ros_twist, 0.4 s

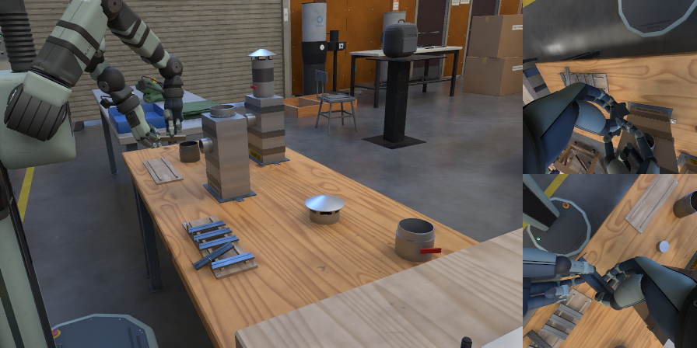R 392 -41 229, -18 -69 -71, 12 70 -71, 20, tips 12 23 105, 20 55 105, 4 56 105, -9 36 47. L 347 -42 231, 71 42 -57, 17 69 71, 17, tips 13 -25 104, 20 -55 106, 5 -54 105, -8 -34 55. Base. Camera 167 -1201 521, 38 86 -34, 91 -42 -4

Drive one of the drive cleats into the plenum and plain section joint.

right_twist: {linear: {x: -0.001, y: 0.000, z: 0.000}, angular: {x: 0.00, y: 0.00, z: 0.00}}
right_gripper: {position: 0.006}
right_thumb: {thumb_x: 0.000, thumb_y: 0.000, thumb_z: 0.000}
right_index: {index_x: 0.000, index_y: 0.000, index_z: 0.000}
right_middle: {middle_x: 0.000, middle_y: 0.000, middle_z: 0.000}
right_ring: {ring_x: 0.000, ring_y: 0.000, ring_z: 0.000}
left_twist: {linear: {x: 0.003, y: 0.000, z: -0.002}, angular: {x: 0.00, y: 0.00, z: 0.00}}
left_gripper: {position: 0.004}
left_thumb: {thumb_x: 0.000, thumb_y: -0.011, thumb_z: 0.000}
left_index: {index_x: 0.000, index_y: 0.019, index_z: 0.000}
left_middle: {middle_x: 0.000, middle_y: 0.019, middle_z: 0.000}
left_ring: {ring_x: 0.000, ring_y: 0.000, ring_z: 0.000}
cmd_vel: {linear: {x: 0.000, y: 0.000}, angular: {z: 0.000}}
